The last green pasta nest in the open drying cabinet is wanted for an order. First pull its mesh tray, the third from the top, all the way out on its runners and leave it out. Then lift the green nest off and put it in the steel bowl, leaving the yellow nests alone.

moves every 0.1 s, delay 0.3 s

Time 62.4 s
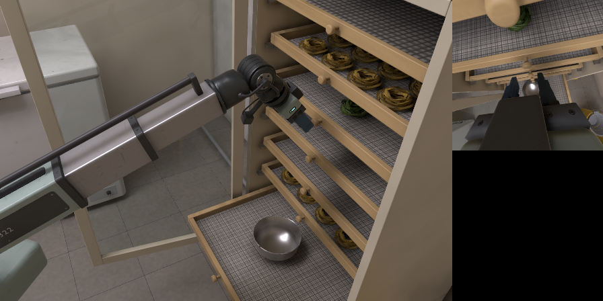C540 R551651459558577529544500410041e497615432

R518509508
R510505505
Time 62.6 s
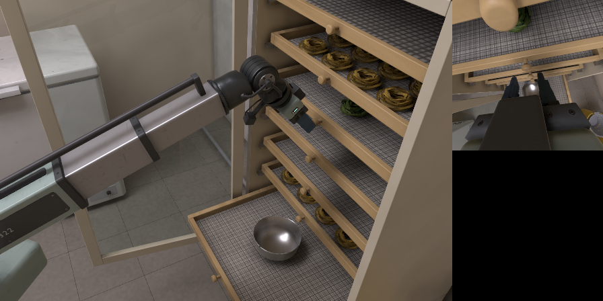C540 R554653459557577529544500410041e498616432

hold
R500500500
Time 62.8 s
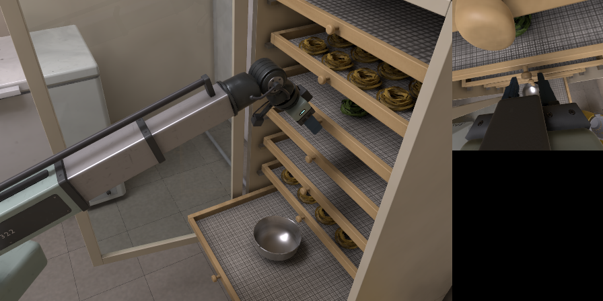C540 R558655461557577529544500410041e503618434

hold
R500500500500500500460
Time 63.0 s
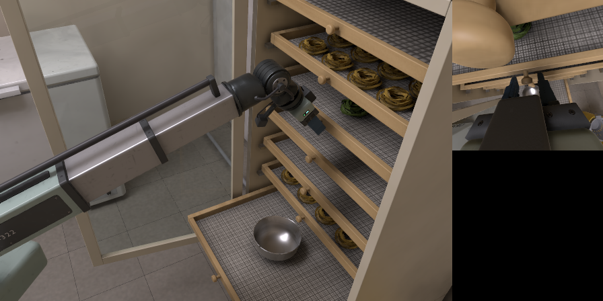C540 R560656462557577529544500410041e505619435

hold
hold
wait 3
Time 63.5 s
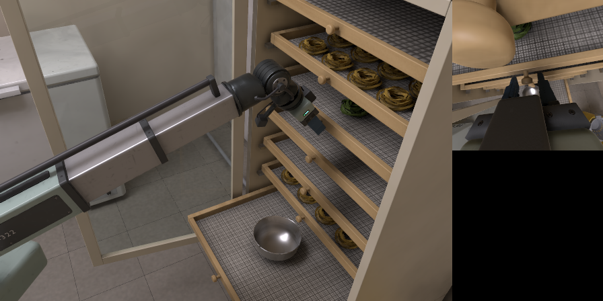C540 R560656462558577529544500410041e505619436

hold
hold
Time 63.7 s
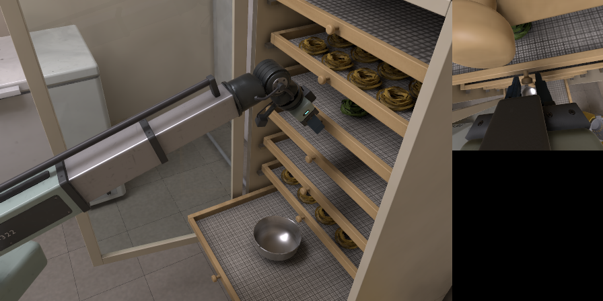C540 R560656462558577529544500410027e505619436

R499500498
R492500495
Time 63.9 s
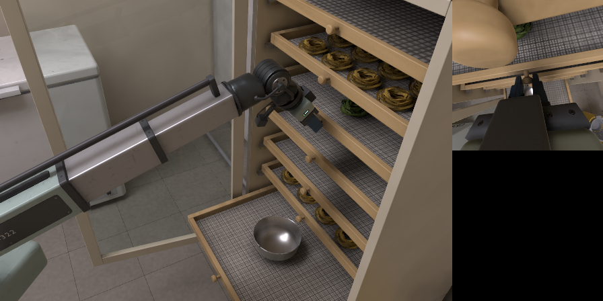C540 R560656462557577529544500410021e505619436

R482500490
R471500484
R463500481
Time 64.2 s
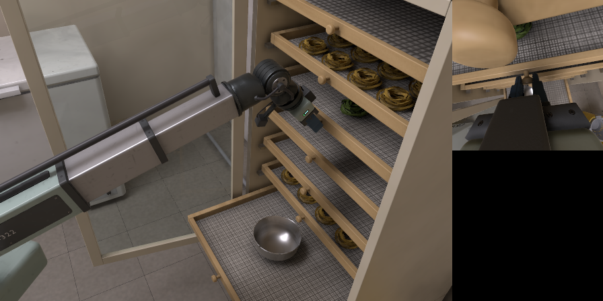C540 R560656462557577529544500410021e505619436

R456500477
R451500475
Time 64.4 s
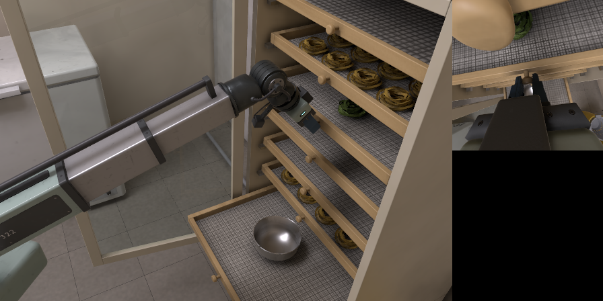C540 R557656461557577529544500410021e502619434

R447500473
R447500473
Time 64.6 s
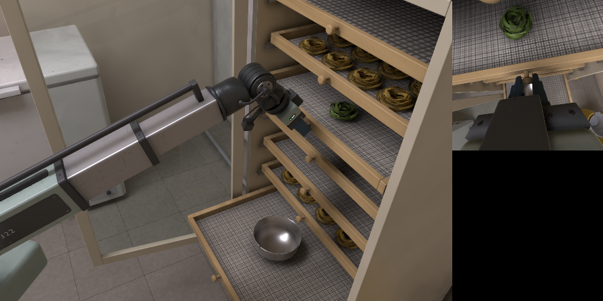C540 R549656457557577529544500410021e495619431

R448500473
R447500473
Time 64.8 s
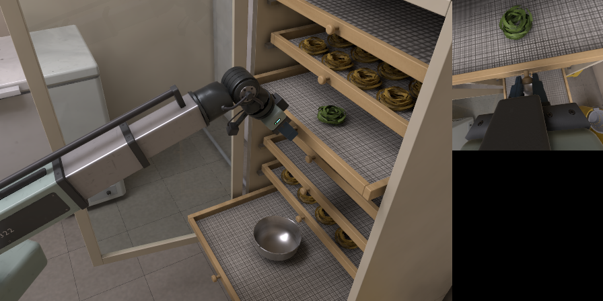C540 R540656452558577529544500410021e485620426

R451500475
R455500477
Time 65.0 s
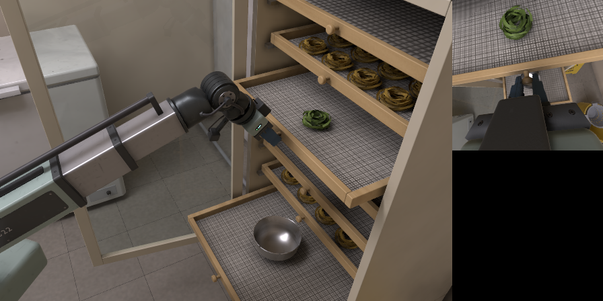C540 R529656447558577529544500410021e475620421

R460500479
R465500481
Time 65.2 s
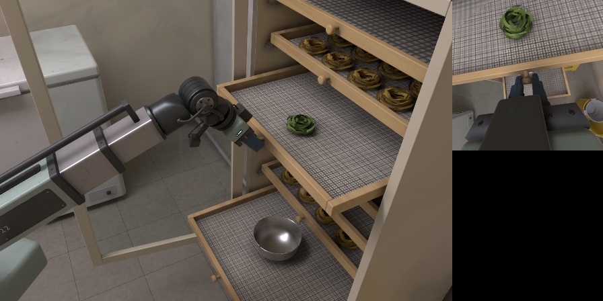C540 R518656442558577529544500410021e464621415

R471500484
R475500486
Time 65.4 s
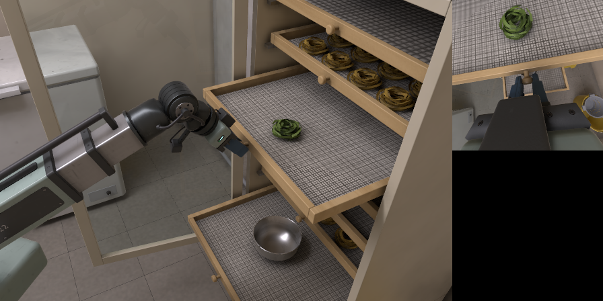C540 R509656437557577529544500410021e455621411

R481500489
R485500491
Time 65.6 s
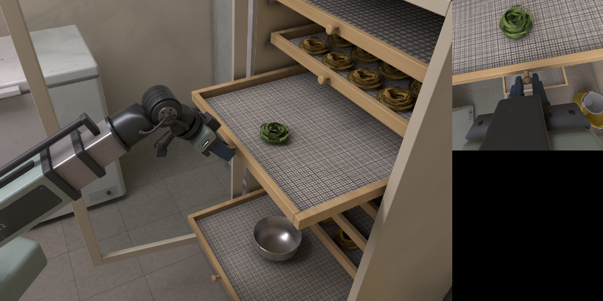C540 R501656434557577529544500410021e447622407

R492500495
hold
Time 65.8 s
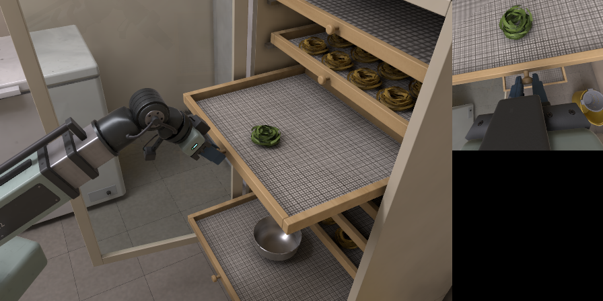C540 R496656431557577529544500410021e442622405

hold
R497499497499500500540
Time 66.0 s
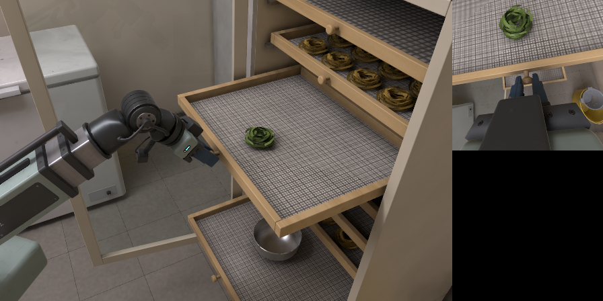C540 R493656429557577529544500410021e439622403

R497499497499500500540
R496498497499500500540
R496495497499500501540
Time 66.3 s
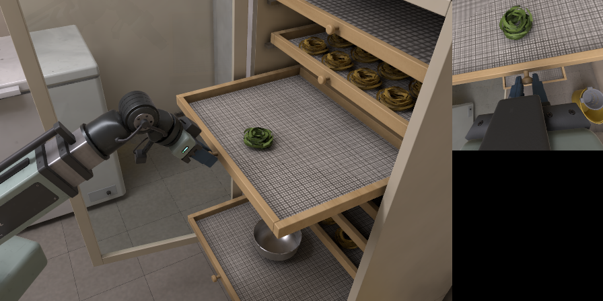C540 R493656429558576529544500410021e439622403

R498488499498500503540
R500481500497500506540
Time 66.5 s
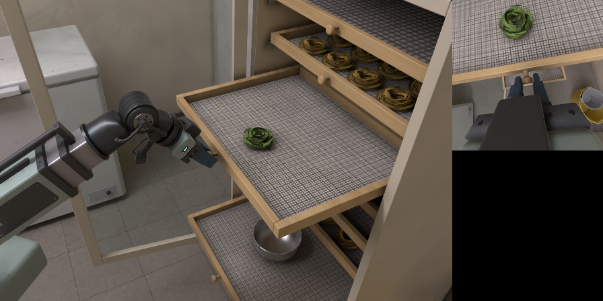C540 R492656429558576529544500410028e439622403

R503474503495500510500
R509473505494500513500
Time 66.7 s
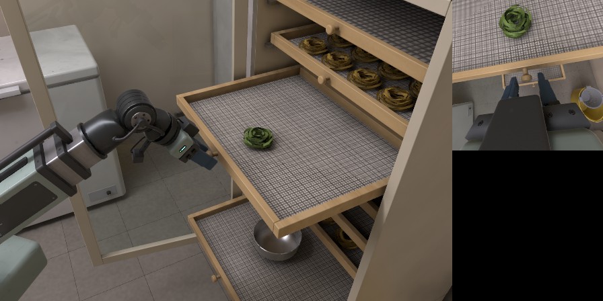C540 R491655428557577528544500410046e438622403

R519477511493500515500
R529485515493500516500
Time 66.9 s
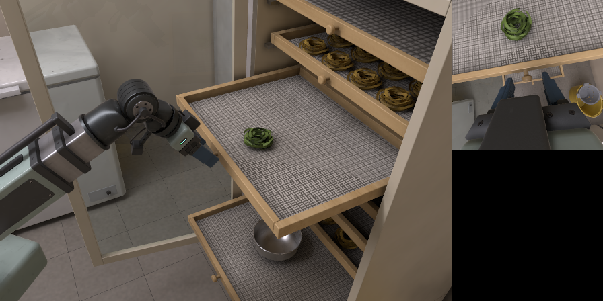C540 R491650428553581526544500410064e440617403

R537494520492500515500
R541500521493500514500
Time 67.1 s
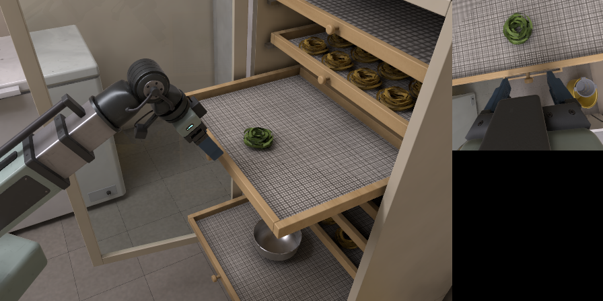C540 R494644429545587522544500410082e446609407

R539504522494500513500
R537503520494500512500
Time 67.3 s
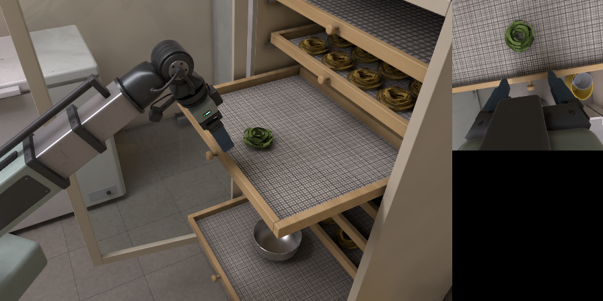C540 R500642433535592518544500410082e457602412

R529503516495500509500
R523502512497500507500
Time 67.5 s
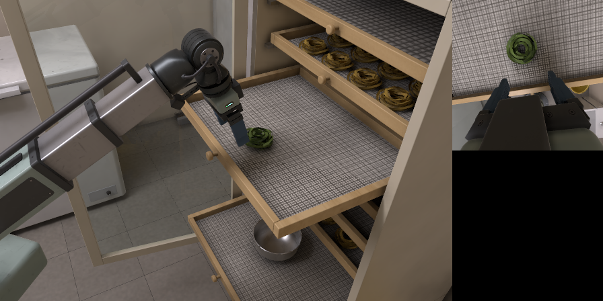C540 R509642438525596513544500410082e470599419

R512501506498500504500
hold
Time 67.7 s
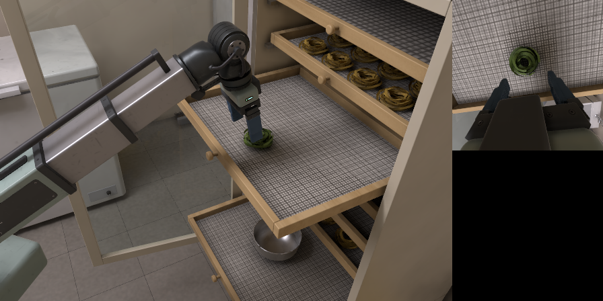C540 R516643442517598508544500410082e483597426

hold
hold
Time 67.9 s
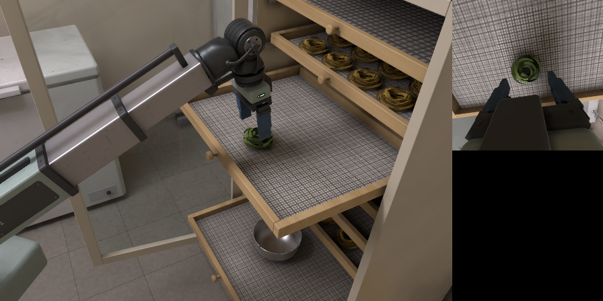C540 R520643444513599507544500410082e491597430

R501512501
R503523502
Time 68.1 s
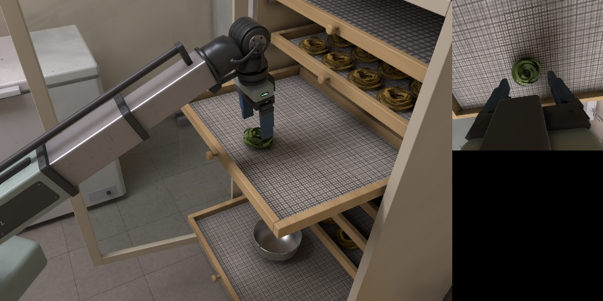C540 R521643444512599506544500410082e493597431

R503525503
R503519502
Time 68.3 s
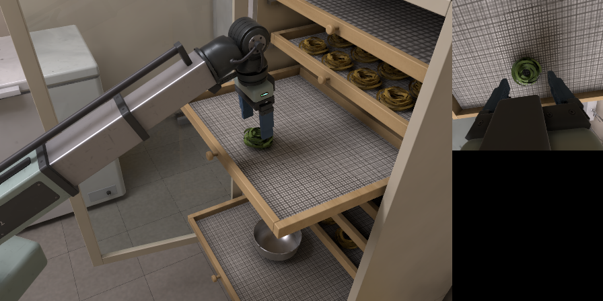C540 R520644444513599506544500410082e493597431

R502511501
hold
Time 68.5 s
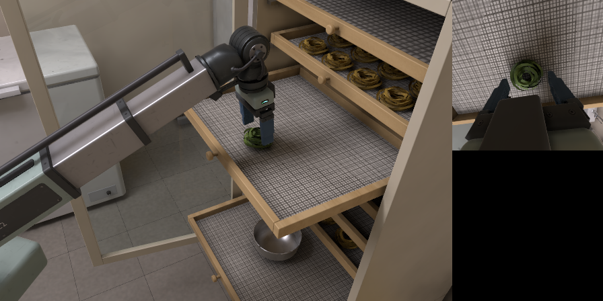C540 R521649444512599506544500410082e493601431

hold
hold
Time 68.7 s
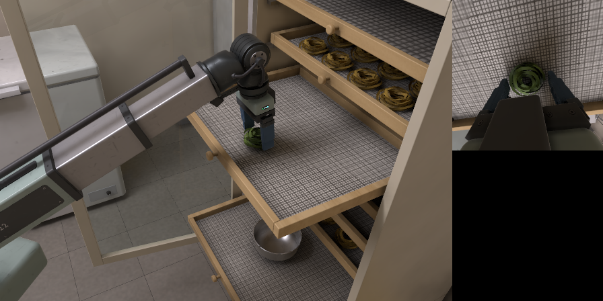C540 R522653445513599506544500410082e493604431

R500500500500500500495
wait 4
R500500500500500500495
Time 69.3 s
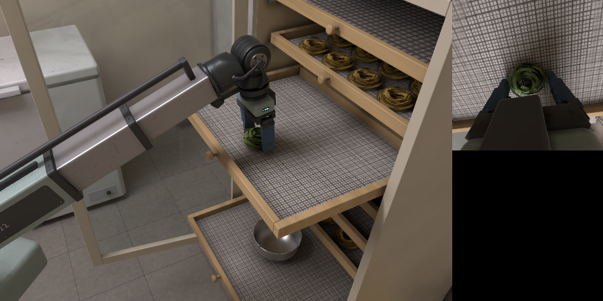C540 R522653445513599506544500410082e494605431

hold
R500500500500500500495
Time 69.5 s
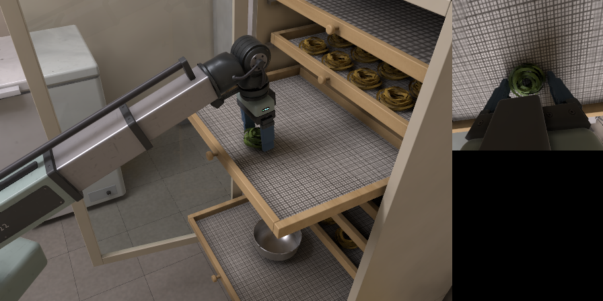C540 R522653445513599506544500410077e494605431

hold
hold
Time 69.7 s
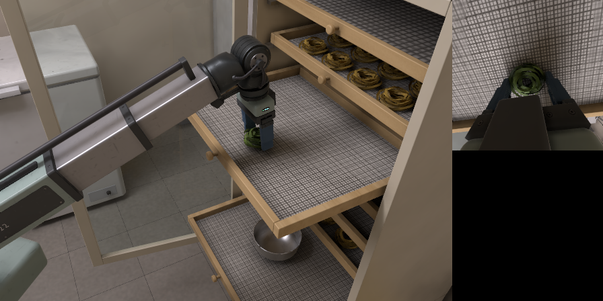C540 R522653445513599506544500410072e494605431

R498494499500500500495
R496483498
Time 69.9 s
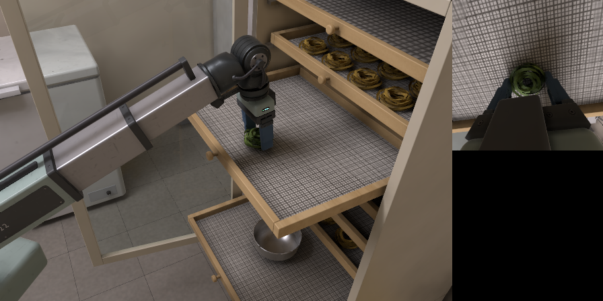C540 R522653445513599506544500410070e494605431

R490471495500500500505
R482463492501500499500
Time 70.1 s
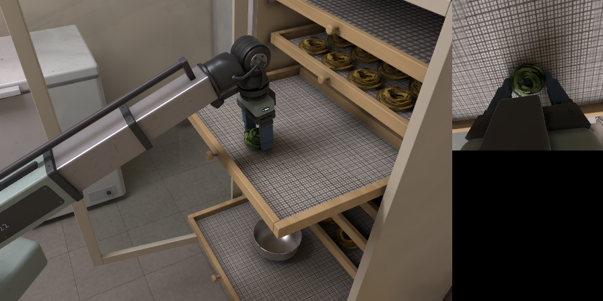C540 R522653445513599506544500410068e494605431

R471467487501500498505
R459478481501500498500
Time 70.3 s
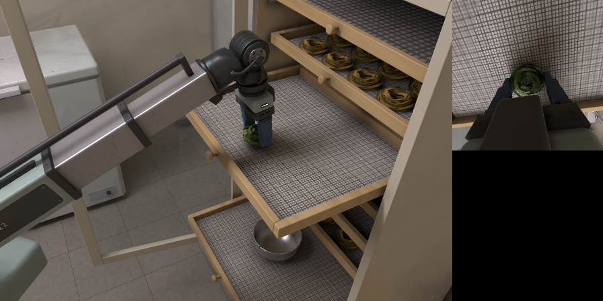C540 R521649444513599506544500410067e493603431

R451490477501500497500
R449498476502500497505
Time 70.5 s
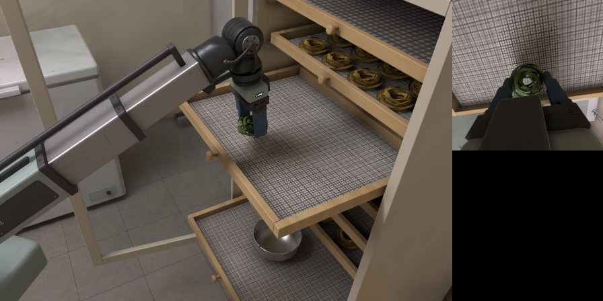C540 R516641442514599507544500410067e490596429

R449501477502500497500
R449503477502500497500
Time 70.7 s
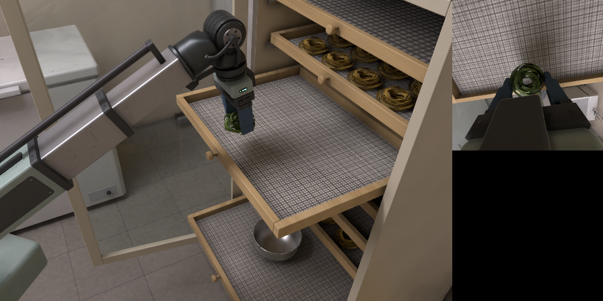C540 R507637438515599507544500410067e481592426

R451509478501500497500
R454519479501500498500
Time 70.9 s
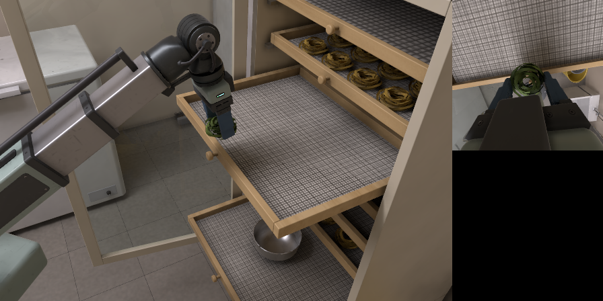C540 R496637433518598509544500410066e469593420

R463533483
R477545490
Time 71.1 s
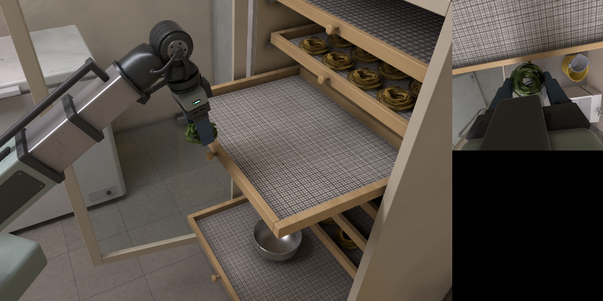C540 R486638428520597510544500410066e457594414

R489553497
R498556501
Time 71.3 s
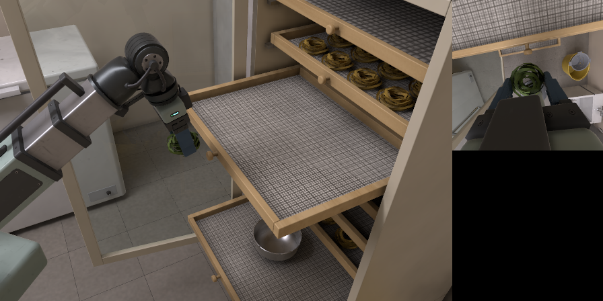C540 R476643424522597511544500410066e447599409

R503557503499500501500
R504557503
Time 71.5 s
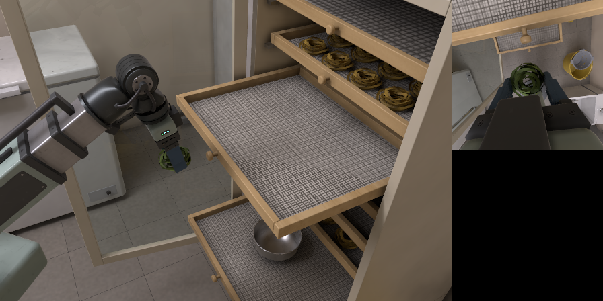C540 R472653422522597511544500410066e441607407

R504557503499500501500
R504557503500500501500
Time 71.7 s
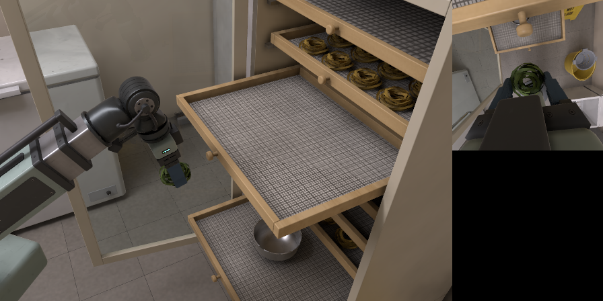C540 R472665423521597511544500410066e440617406

R505556504500500502500
R505556504
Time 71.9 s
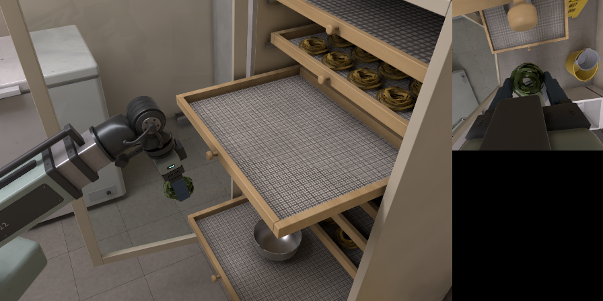C540 R473677423520597510544500410066e441627407

R508555505499500501500
R511554506499500501500
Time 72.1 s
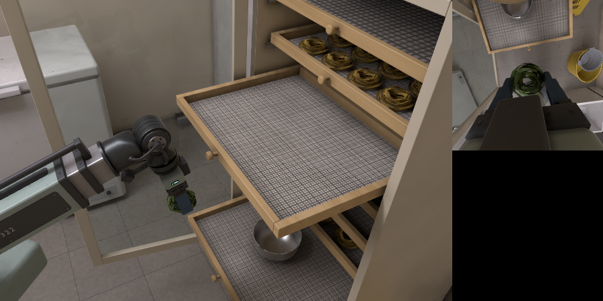C540 R474689424519598510544500410066e441637408

R517553509499500502500
R521550511
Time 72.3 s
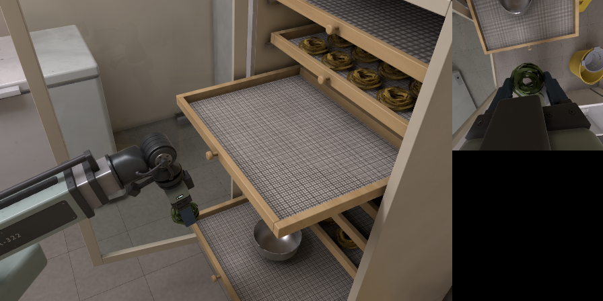C540 R475701425518598509544500410066e443647408

R527548515499500501500
R531542517499500501500
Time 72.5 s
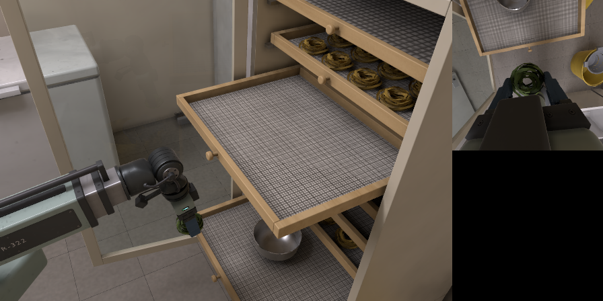C540 R478713426517598509544500410066e445656410

R537538520
R540532520500500501500
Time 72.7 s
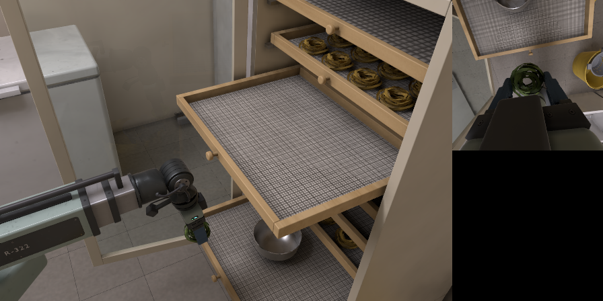C540 R483723429516598508544500410066e450665412

R544528523500500501500
R546523524
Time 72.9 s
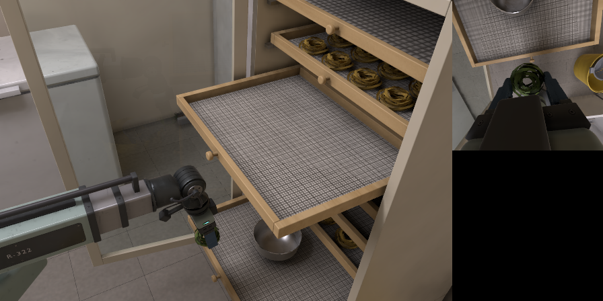C540 R490732433515599507544500410066e457673416

R548520525500500501500
R548518524
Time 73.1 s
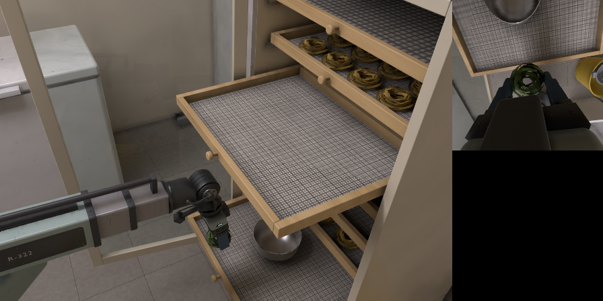C540 R499739437515599507544500410066e465679421

R549516524
R549516525499500500500
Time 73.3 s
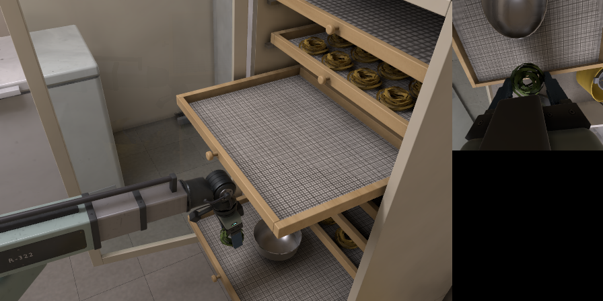C540 R508744442514599507544500410066e476683426

R545515523
R540514521
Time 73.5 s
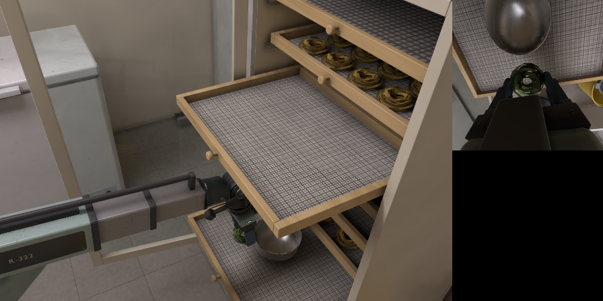C540 R519747448513599507544500410066e486687431

R534511517500500500500
R526508513
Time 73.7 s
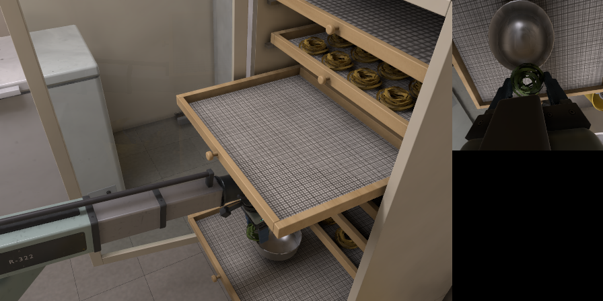C540 R529751453513599506544500410066e497690437

R517505509
R508502504
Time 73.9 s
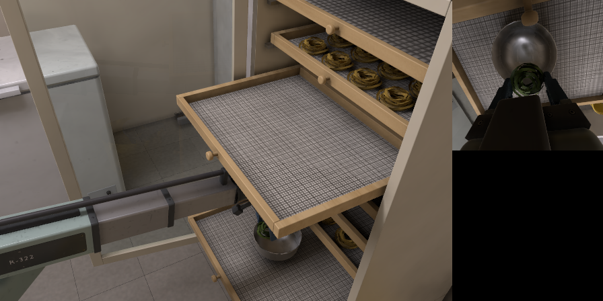C540 R537754457513599506544500410066e505693441

hold
hold
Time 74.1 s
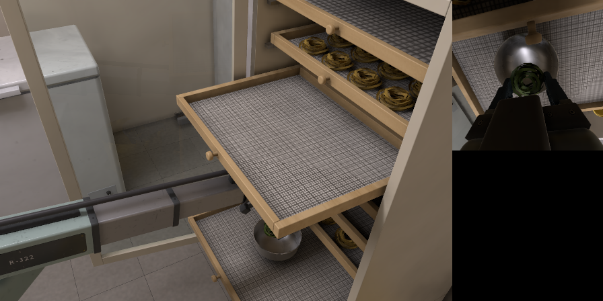C540 R542755459513599506544500410066e511695444

hold
R501513500
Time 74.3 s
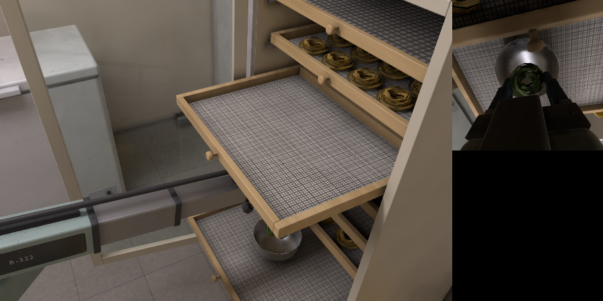C540 R543756460513599506544500410066e513695445

R501526501
R502534501
R502533501
